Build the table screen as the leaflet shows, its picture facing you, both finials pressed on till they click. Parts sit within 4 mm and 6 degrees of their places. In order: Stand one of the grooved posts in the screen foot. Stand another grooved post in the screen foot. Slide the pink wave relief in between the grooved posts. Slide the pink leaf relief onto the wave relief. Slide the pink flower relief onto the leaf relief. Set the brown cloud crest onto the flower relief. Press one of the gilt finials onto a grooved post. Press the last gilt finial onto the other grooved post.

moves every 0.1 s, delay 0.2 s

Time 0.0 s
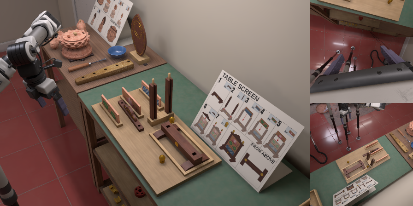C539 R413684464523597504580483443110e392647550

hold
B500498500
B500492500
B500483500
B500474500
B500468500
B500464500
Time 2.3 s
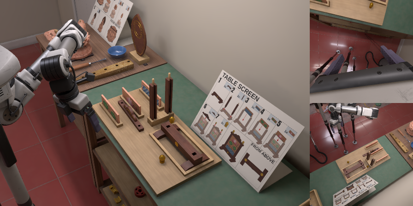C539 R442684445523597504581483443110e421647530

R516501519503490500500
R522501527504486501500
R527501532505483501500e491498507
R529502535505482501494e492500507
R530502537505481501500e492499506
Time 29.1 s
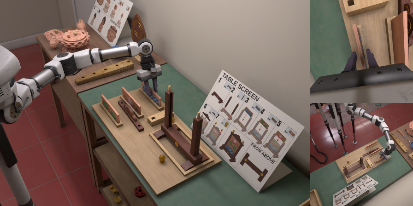C539 R496745566514597478415500447027e400697556

hold
hold
hold
R500494500
R501488500
R501477499
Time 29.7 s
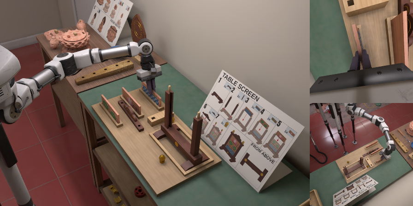C539 R496745566513597478415500447008e400697556

R502468497
R505461491
R508459484
R513458477
R516458471
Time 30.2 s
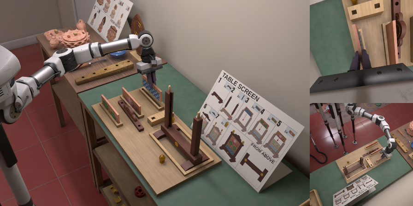C539 R498728562514597478415500447008e403688556

R518459467e519480488
R518459465e521481486
R519459464
R519460464
R519461463
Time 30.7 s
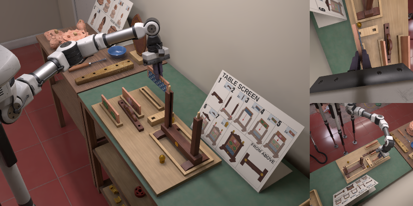C539 R506709548513597478415500447008e413677549

R519462462
R519463461
R518464460
R517467459
R516471457
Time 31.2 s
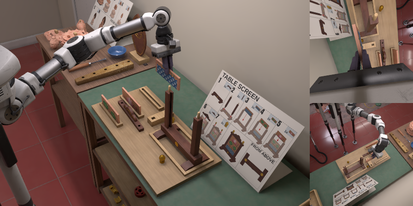C539 R515689528513597478415500447008e425665536

R515476455
R514480453
R513483452
R512487452500501500500
R509491456
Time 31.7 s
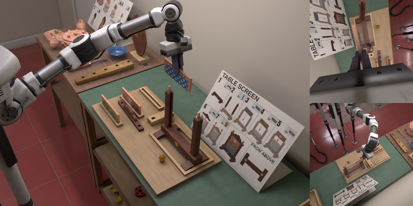C539 R523676505513597478415500447008e434658521

R507495463
R504498474
R502499484
R501500493
hold
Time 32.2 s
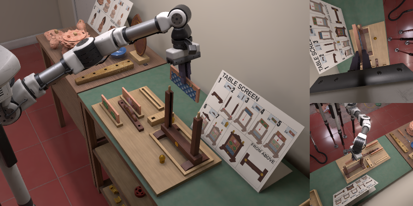C539 R527673486513597478415499447008e439656511

hold
hold
hold
R500504499
R500510499
R500518500500499500500
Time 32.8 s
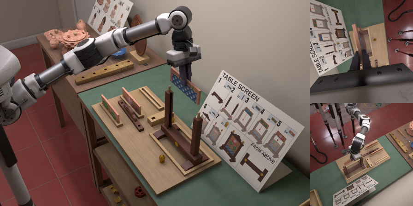C539 R527673485513597478415500448008e439656511

R499523501
R499524501
R500522500
R500517499
R500512500
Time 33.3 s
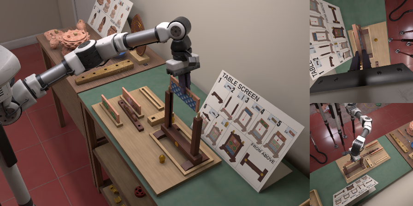C539 R527684485513597478415500447008e438662518

R500508500
R500505500
R500503500
hold
hold
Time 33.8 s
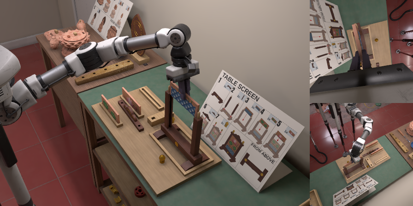C539 R527688485513597478415500447008e438664520

hold
R500505500
R500511500
R500521500
R500528500
R500534500
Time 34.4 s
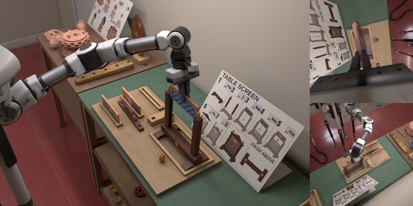C539 R527693485513597478415500447008e437667521

R500536500
R500537500e497524510
R499537500
R500537500
R500536500
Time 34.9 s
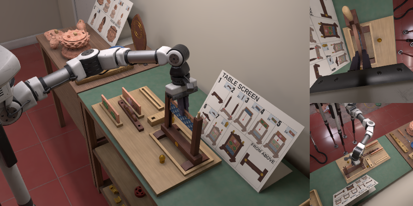C539 R527713485513597478415500447008e436678527

R500537500
R500535500
R499530500
R500523500
R500515500501500499500
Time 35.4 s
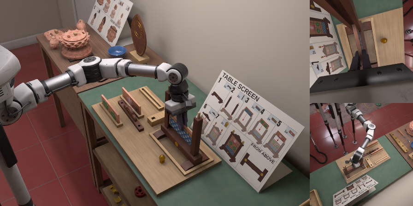C539 R527729485513597478415500447008e435687529

R500508500
R500502500500500500500
R500501500
hold
hold
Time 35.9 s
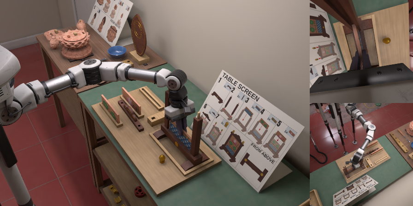C539 R527733485514597478415500447008e435689530

R500501500500500500522
hold
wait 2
R500501500
hold
R500497500
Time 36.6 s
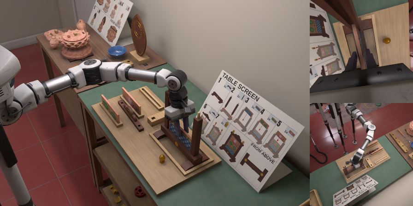C539 R527734485514597478415500447030e435689530

R500494500
R499487499
R496479498
R488476493
R477478488499500499500
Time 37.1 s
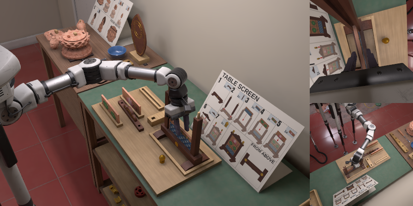C539 R526728484514597478415500447030e435687530

R467483486498500499500
R461487488497500499500
R458491493497501499503
R457495500497500498500e471508527
R457498509497500498500e467514528
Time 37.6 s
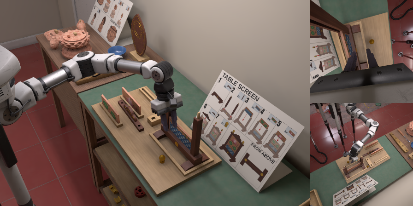C539 R510720479516596475415501447030e425685540

R458501517496500499500e463515528
R459503525496500499500
R460507533497500499500
R461509538497500499503
R461510541496501499500
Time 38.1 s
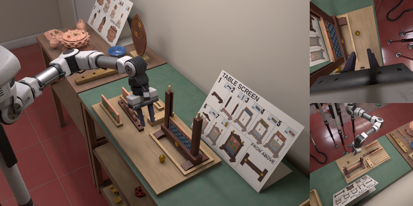C539 R488720489520593471415501447033e405692555

R461510542496501499500
R462510543497500498500
R463510543497500498500e444522508
R464511544497500499500e448524503
R465511545497500499503
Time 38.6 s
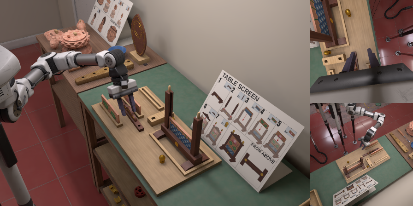C539 R469725510524591465415502447036e376702563

R466511545497500499500
R469510542497500499500
R474509536498500499500
R480507528499500499500
R487505519499500500500
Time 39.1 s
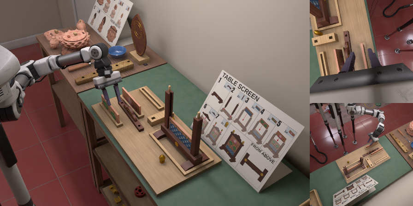C539 R452731532526588460415501447039e353712561

R493503510
hold
R500500501500500500500
hold
hold
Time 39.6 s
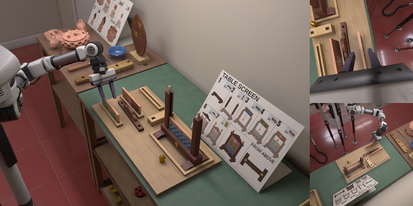C539 R449732538526587459415501447039e349713560

hold
R501504498500500500496
R502509495500500500491
R505516492
R506521490
R506521490
R505518492
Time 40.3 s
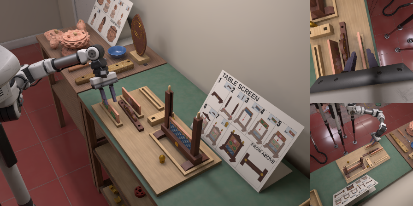C539 R451738535526587459415501447030e350716560

R504512494
R503508496
hold
R500501500
hold
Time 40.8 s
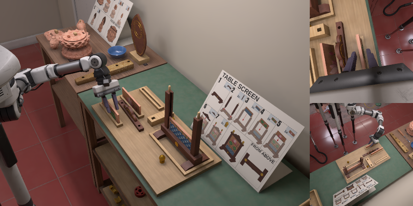C539 R452744532526587459415501447030e350719559

R500500501500501500470
R500500500
hold
hold
hold
hold
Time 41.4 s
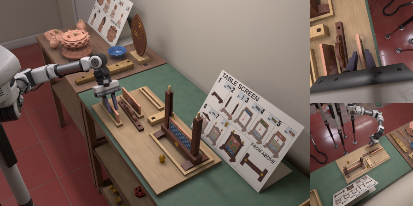C539 R452744532526587459415501448009e351719559

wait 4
R500495500
R500488500
R501476499
R504467497
R510462493
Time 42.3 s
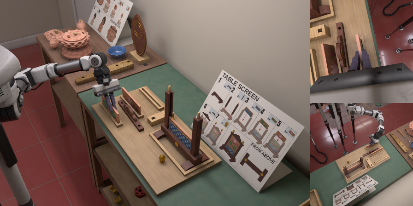C539 R452741532526587459415500447008e351717560

R517460488
R525460482
R531460478
R534460476e543473503
R535460475500499500500e544471500
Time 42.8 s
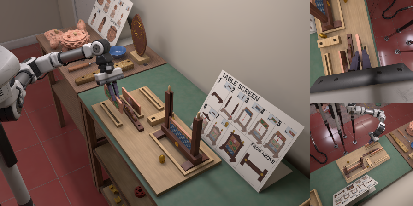C539 R460721526526588459415500448008e365703564

R536461475e546472496
R536461475e545470494
R537462474
R537463474
R538463474
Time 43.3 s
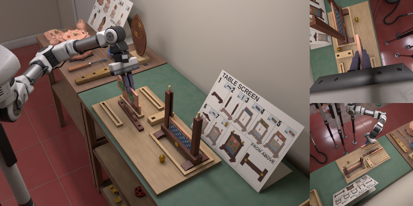C539 R479700513525588459415500447008e389687561

R538465474
R539468474
R541471474
R543475473
R544478472
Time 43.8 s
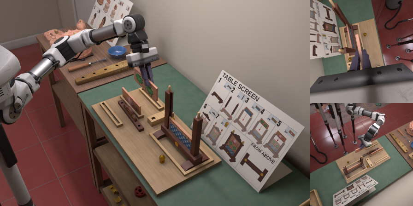C539 R498682500525588459415500447008e411672550

R544483472
R544486473
R541491477
R535494480
R524498487
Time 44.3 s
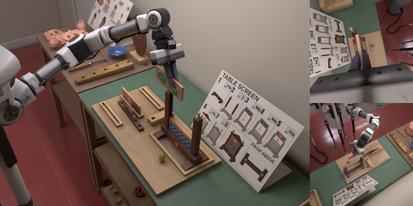C539 R521673485525588459415499447008e430662529

R515500492
R508501498
R503500499
hold
hold
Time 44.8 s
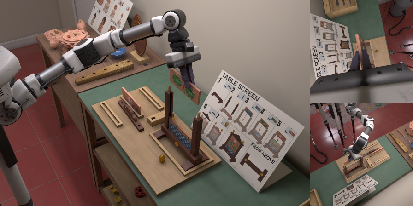C539 R530672480525588459415500447008e436661520

hold
R500505501
R499511501
R499518501
R500523501
R500524500
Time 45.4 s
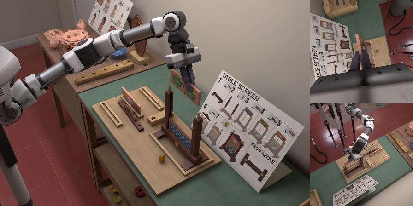C539 R530675480526588459415500447008e435663523

R500523500
R500517500
R500513501
R500508501
R500506500
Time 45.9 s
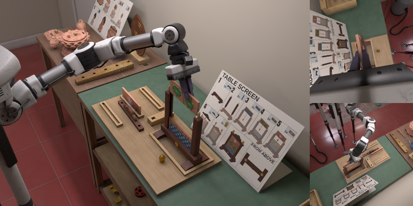C539 R530685480526588459415500447008e434669527

hold
R500502500
hold
hold
R499504500
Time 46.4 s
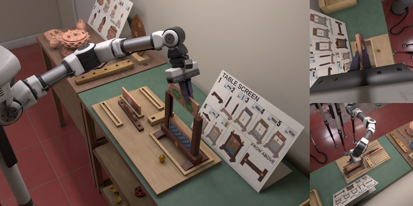C539 R530688480526588459415500447008e434670527

R499510499
R500521500
R500529500
R500534501
R500536500
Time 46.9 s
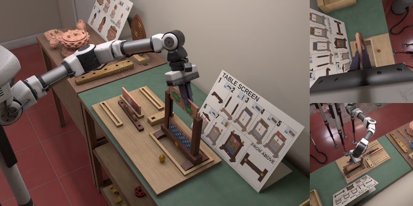C539 R530694480526588459415500447008e433674530

R500536500
R500535500
R499530500
R499524500
R500514500
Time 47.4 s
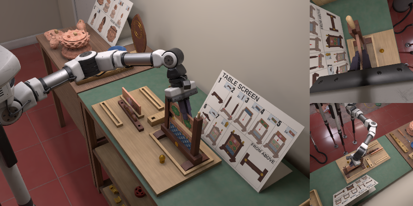C539 R530712480526588459415500447008e432684533

R500508500
hold
hold
hold
R500500500
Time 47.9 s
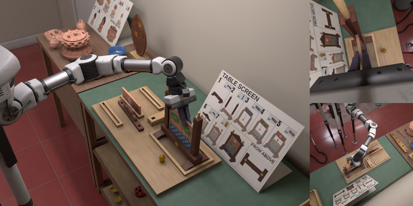C539 R530717480526587459415500447008e431686534

hold
hold
hold
R500501500500500500522
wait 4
R500499500
R500498500
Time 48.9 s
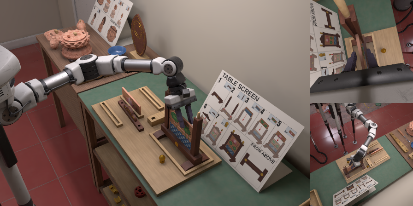C539 R530717480526587459415500447030e431686534

R500496500
R499491500
R497482500
R492475501
R481472502
